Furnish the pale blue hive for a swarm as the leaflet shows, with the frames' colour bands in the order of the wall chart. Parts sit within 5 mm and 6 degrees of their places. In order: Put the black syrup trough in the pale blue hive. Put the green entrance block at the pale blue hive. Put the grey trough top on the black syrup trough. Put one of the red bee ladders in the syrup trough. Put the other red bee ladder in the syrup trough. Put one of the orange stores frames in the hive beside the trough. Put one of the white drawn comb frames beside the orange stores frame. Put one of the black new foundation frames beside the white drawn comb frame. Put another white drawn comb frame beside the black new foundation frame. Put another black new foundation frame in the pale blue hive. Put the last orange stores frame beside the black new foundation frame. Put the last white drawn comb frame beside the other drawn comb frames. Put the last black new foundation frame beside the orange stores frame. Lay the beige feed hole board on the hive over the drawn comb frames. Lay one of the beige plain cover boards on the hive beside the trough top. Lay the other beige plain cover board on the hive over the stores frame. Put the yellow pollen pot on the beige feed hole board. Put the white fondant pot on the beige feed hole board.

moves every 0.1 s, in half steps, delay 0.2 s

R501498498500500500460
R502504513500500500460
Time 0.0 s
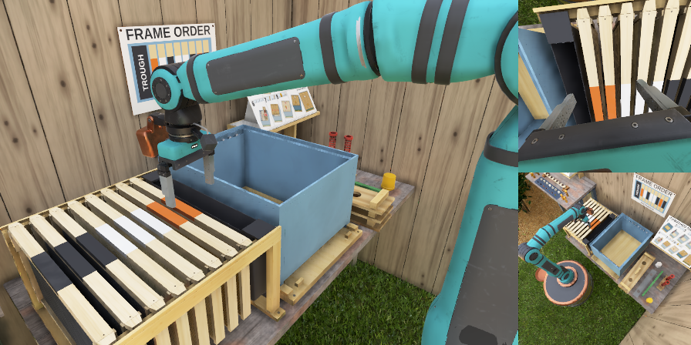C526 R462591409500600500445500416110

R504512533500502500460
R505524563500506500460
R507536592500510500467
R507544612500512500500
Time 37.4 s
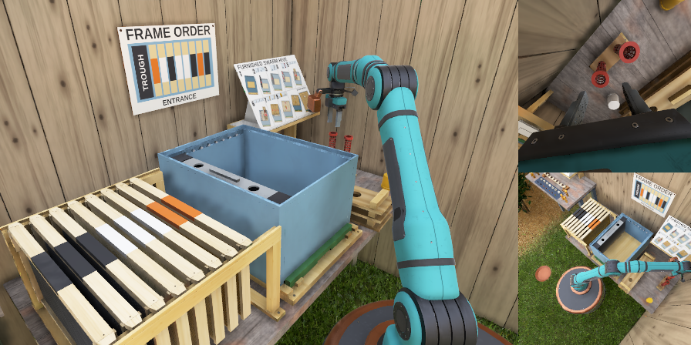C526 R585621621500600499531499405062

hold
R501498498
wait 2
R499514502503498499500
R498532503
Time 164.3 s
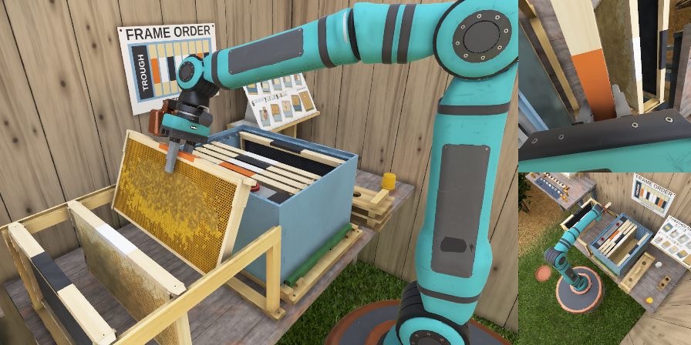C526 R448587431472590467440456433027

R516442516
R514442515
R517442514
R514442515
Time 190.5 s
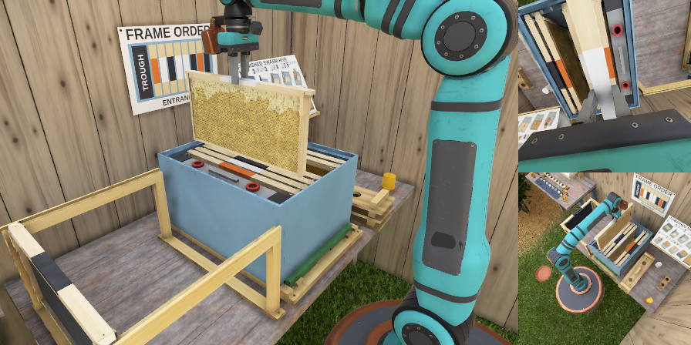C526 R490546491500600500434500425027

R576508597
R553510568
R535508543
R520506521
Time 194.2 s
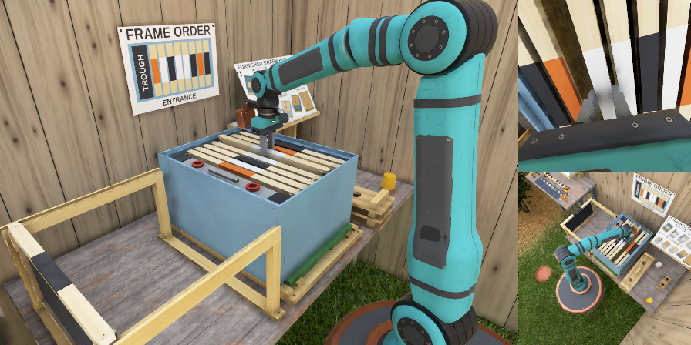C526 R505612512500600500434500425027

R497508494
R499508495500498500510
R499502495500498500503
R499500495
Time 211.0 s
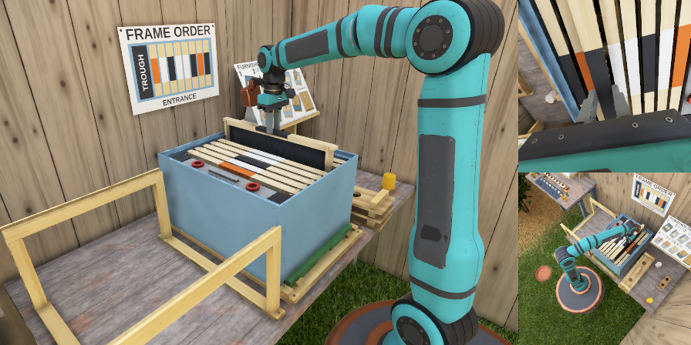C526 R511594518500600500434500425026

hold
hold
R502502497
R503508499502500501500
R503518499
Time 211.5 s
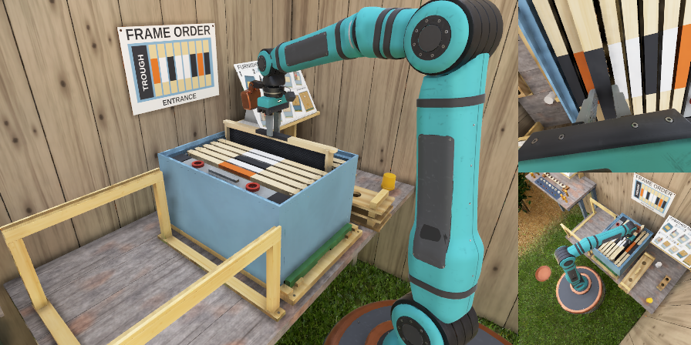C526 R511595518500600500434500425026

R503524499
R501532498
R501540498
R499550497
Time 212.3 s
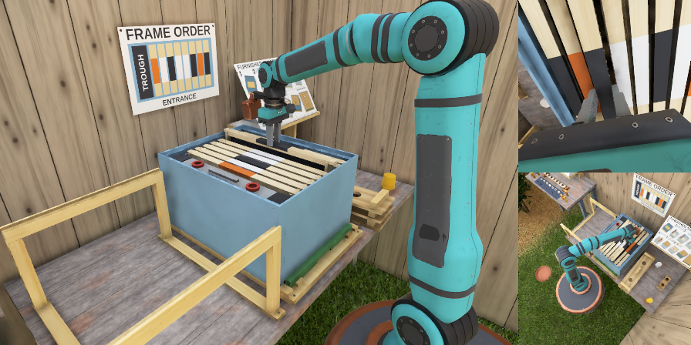C526 R511607518499600501434500425026

R501512498500500500510
R501504498500500500503
hold
hold
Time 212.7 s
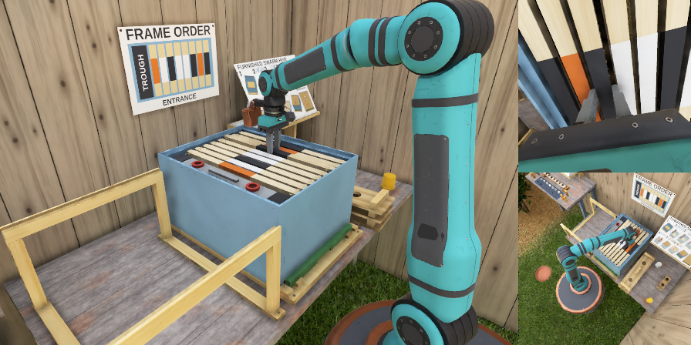C526 R511611518500600500434500425037

hold
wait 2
R500472496
R502444497
R507416500
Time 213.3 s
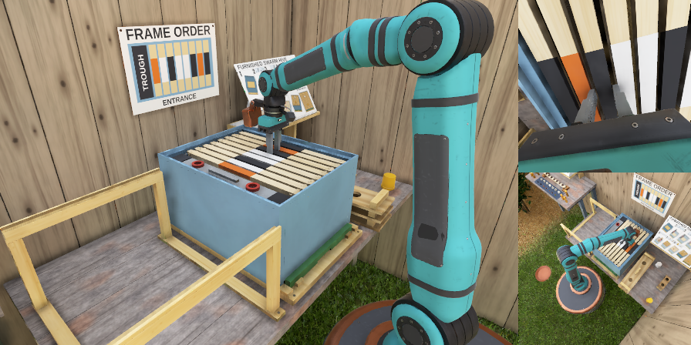C526 R511611518500600500434500425029

R517406507
R544426528
R574454547500498500516
R603482566
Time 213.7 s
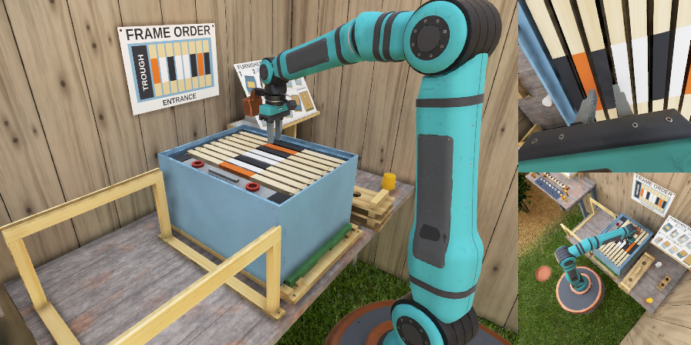C526 R513599520499600500434500425029

R620500576
R627510580
R630520579
R626536573
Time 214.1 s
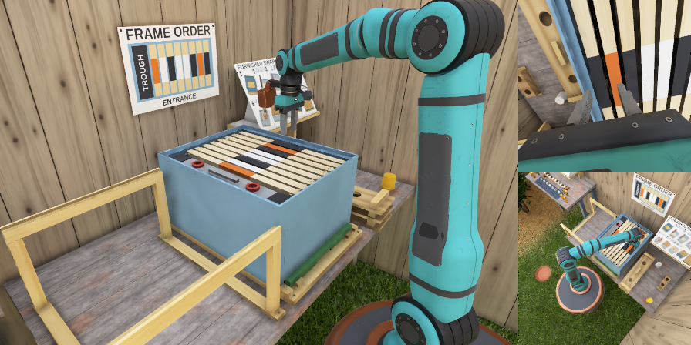C526 R529597531499600500435499424045

R622554565501498498500
R605582549
R591606534
R577626519501498498500
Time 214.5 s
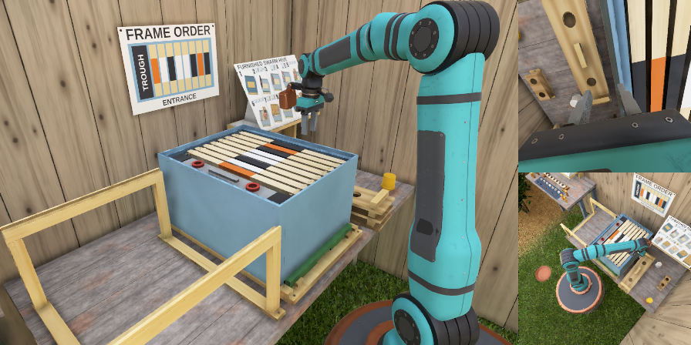C526 R548604542499600500435499424045

R568634509
R564636505501498498500
R558636503
R549622503500498500500
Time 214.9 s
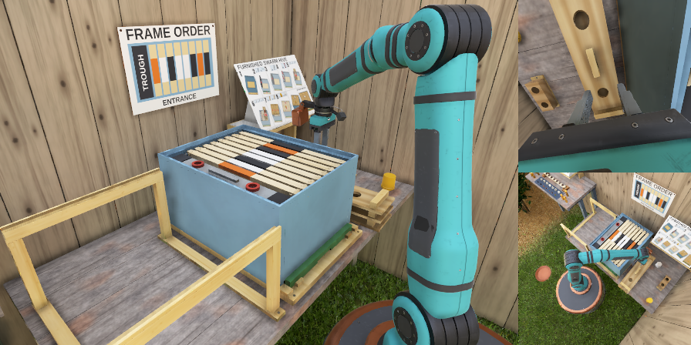C526 R559624545500600500436500423045

R538602501
R523572500
R514544499
R505524499
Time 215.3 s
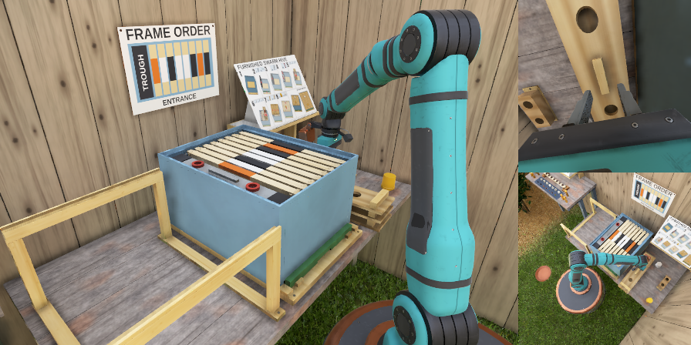C526 R566643545499600500437499423045

R502512497
hold
hold
hold
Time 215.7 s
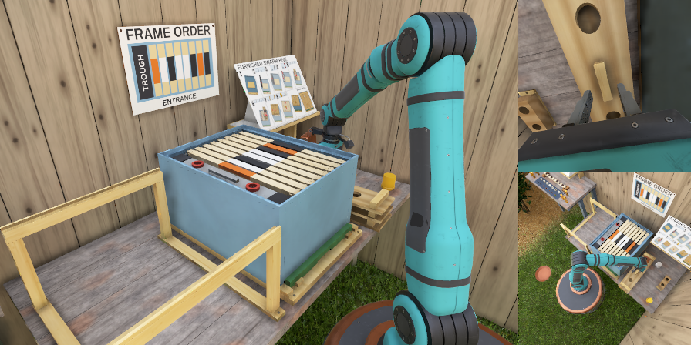C526 R567646545500600500437500423045

hold
R502516501501500498500
R502536501501498498500
R502554501
R501558498
R501552498
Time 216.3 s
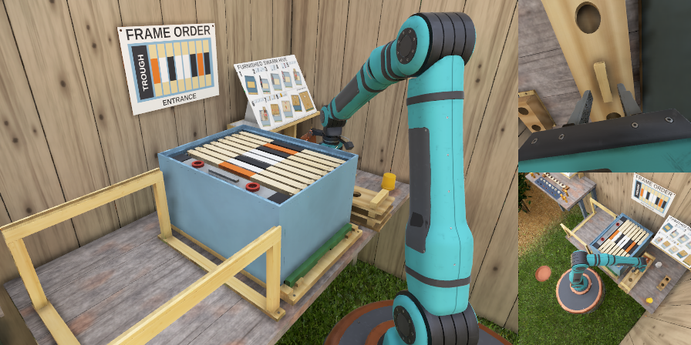C526 R567649545500600500437500422045

R501540498
R501524498
hold
hold
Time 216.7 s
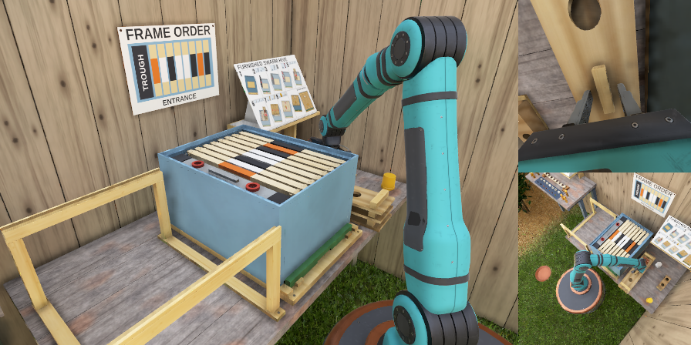C526 R567657546500600500437500422045

R499498497500500500466
hold
hold
R501498498
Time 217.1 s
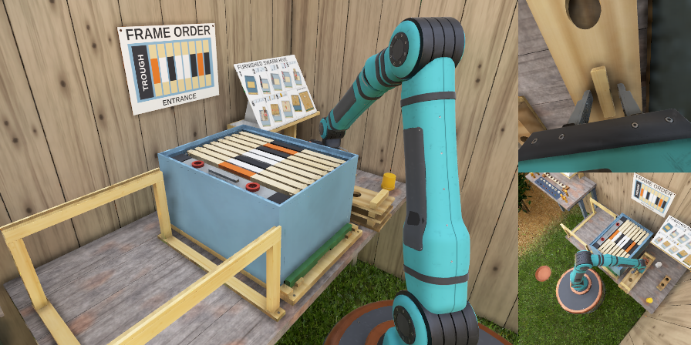C526 R567658545500600500437500422021

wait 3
R501468498
R502436497
R503392495502502501500
R503358490502504501500
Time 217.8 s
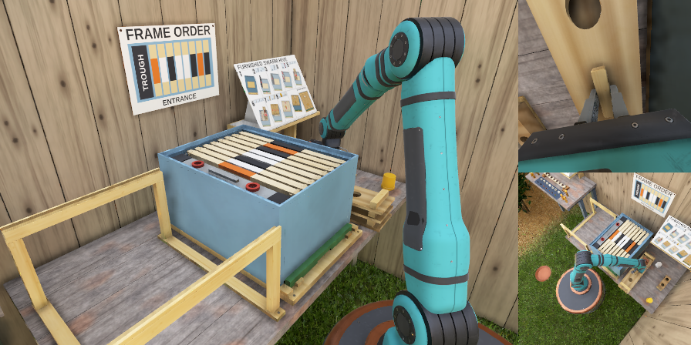C526 R567656545501600500437500422021

R504342489
R504336486502504501500
R501334487502504501500
R496334486502504501500
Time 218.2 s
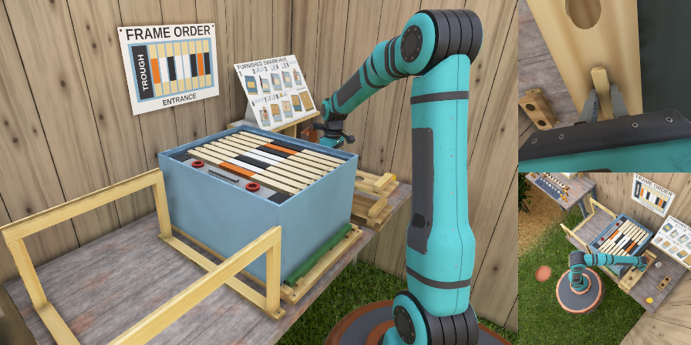C526 R567634544500600500436500423021

R486336488
R470342487
R443358479
R416382465
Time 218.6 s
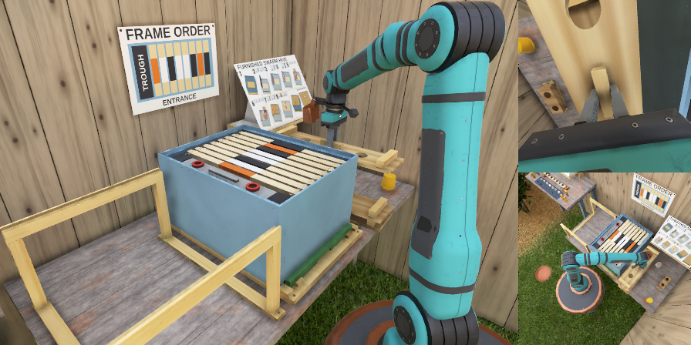C526 R566610542500600501435501424021

R390414446501498503500
R376442431
R368466421
R366480416501500503500
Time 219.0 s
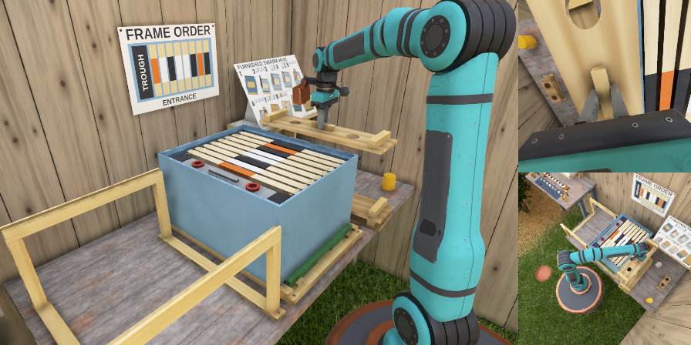C526 R552595536500600501435500424021

R363488414
R363492414
R363494414502500501500
R364498412
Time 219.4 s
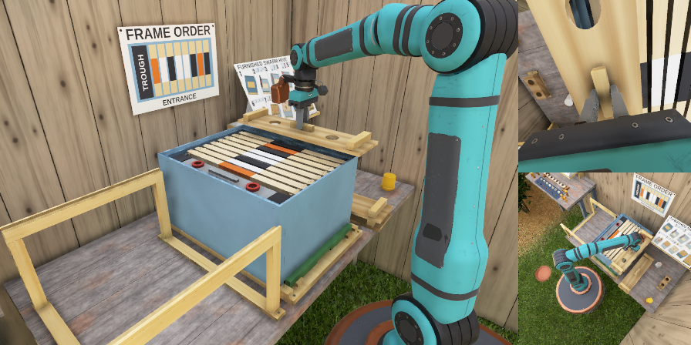C526 R531592524499600501435500424021

R364502412501500503500
R364508415501502503500
R379514426
R398522437
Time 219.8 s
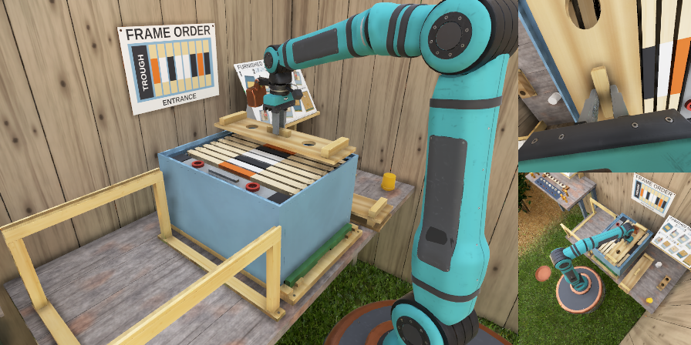C526 R510593511499600502434501425021

R431524456
R459522472
R482516487
R494510494
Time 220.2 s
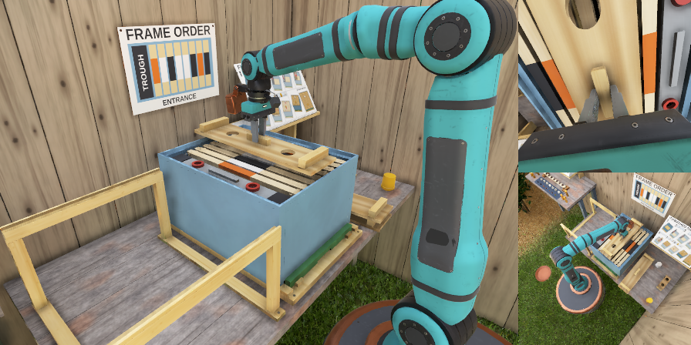C526 R497596503499600502434501425021

hold
hold
hold
hold
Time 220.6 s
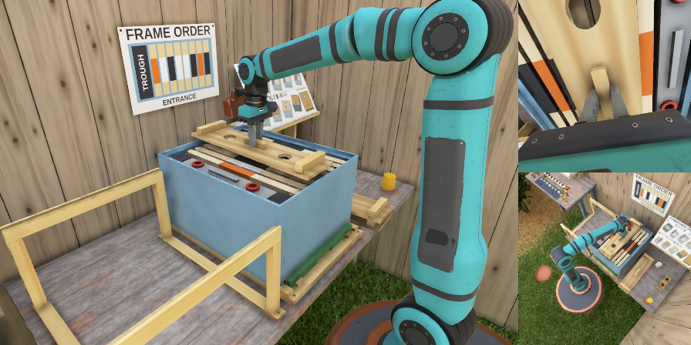C526 R496598502498600502434500425021

R501504498
R501514498
R502524497
R502526497501500503500
R506518494
R508510491
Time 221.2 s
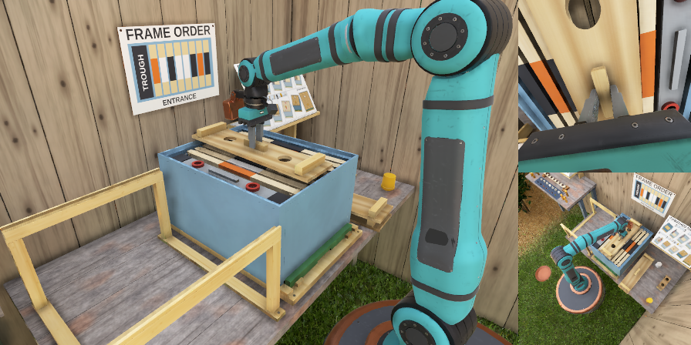C526 R496601502498600502434500425021

R508504493498500499500
R505506496499500497500
R501508498498500496500
R498508499
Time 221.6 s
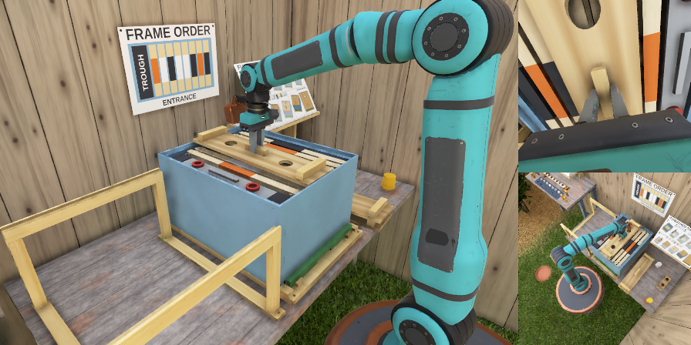C526 R497604501498600502434500425021

R498504499
R498502499500500500512
R500500500500500500500
hold
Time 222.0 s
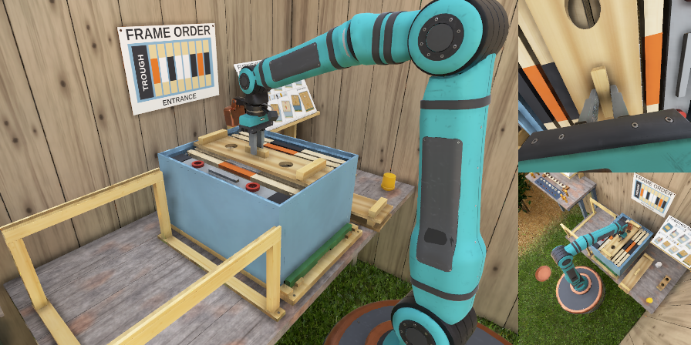C526 R497605501500600500434500425021

hold
hold
hold
R499470497
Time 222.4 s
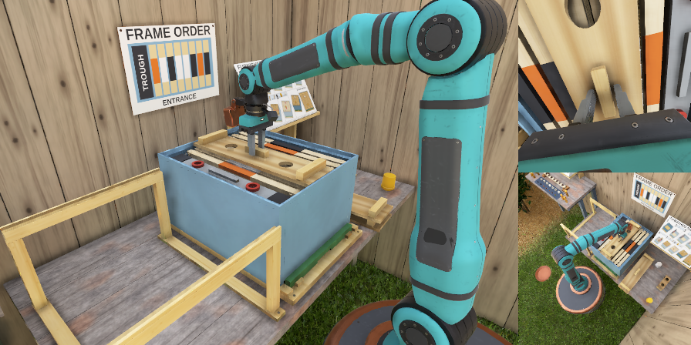C526 R497606502500600500434500425033

R503444499
R516424509
R534426522500500500512
R564446546
R591470566500498500500
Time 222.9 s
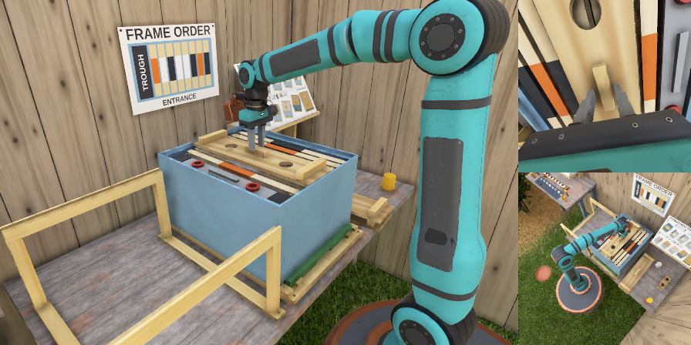C526 R497598502500600500434500425035

R612490583
R623504592
R624510593
R626514594
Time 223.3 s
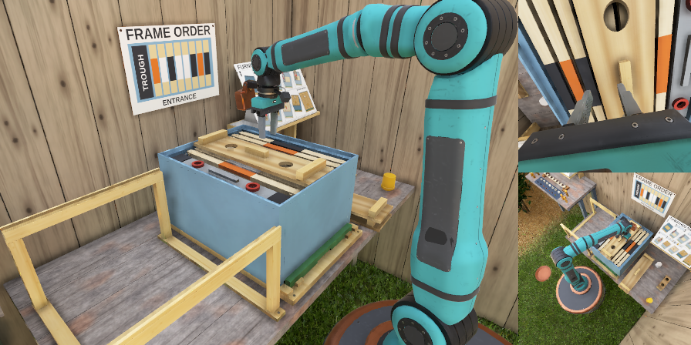C526 R510593512499600500434499424045

R627518592501498498500
R625522591
R625530588
R622542584
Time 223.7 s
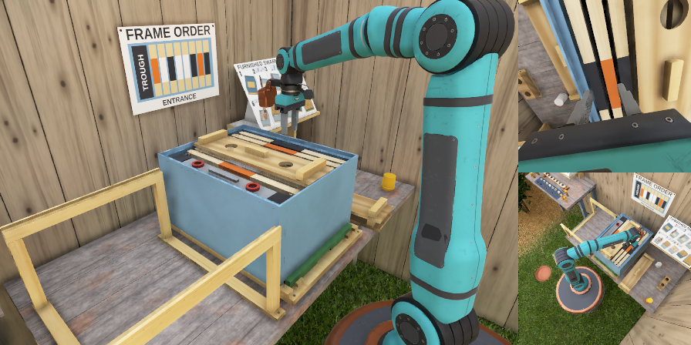C526 R530596527499600500435499424045

R611566571501498498500
R599592557
R582616538
R568632523
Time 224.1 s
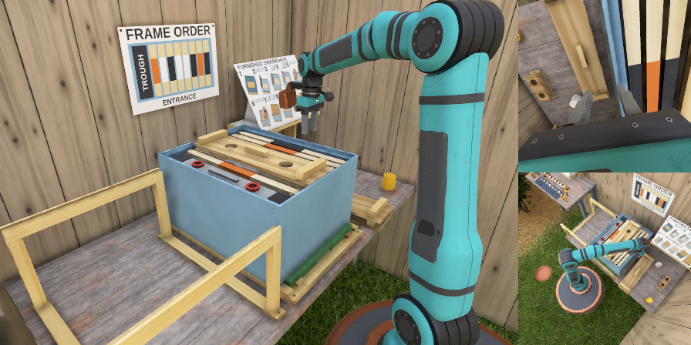C526 R548603540499600500435499424045

R558642512501498498500
R552644507
R548646505
R545644503
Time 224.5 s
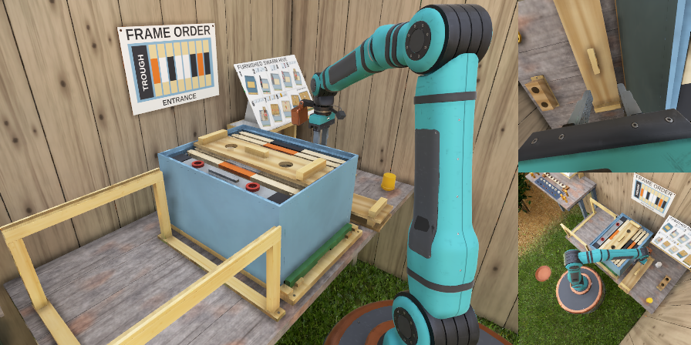C526 R558623544500600500436500423045

R538630501
R528610500500498500500
R519576499
R510548499
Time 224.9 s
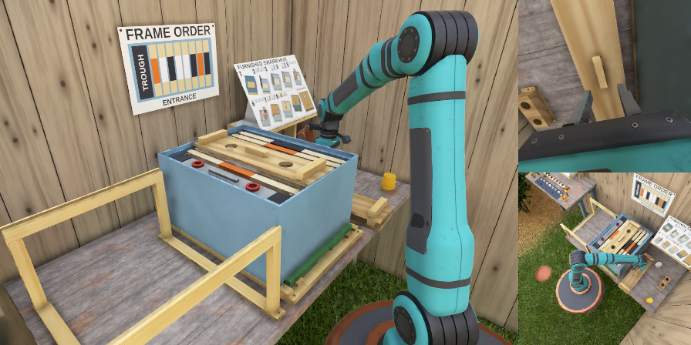C526 R565646545500600500436500423045

R505526499
R501512498
R501504498
hold
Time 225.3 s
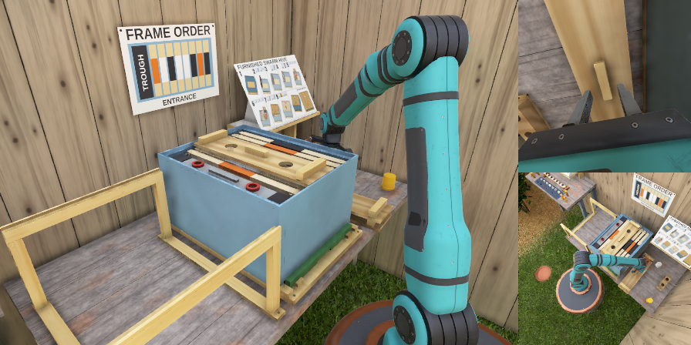C526 R567654545500600499437500422045

hold
hold
R500516500502500501500
R500536500
R500554500
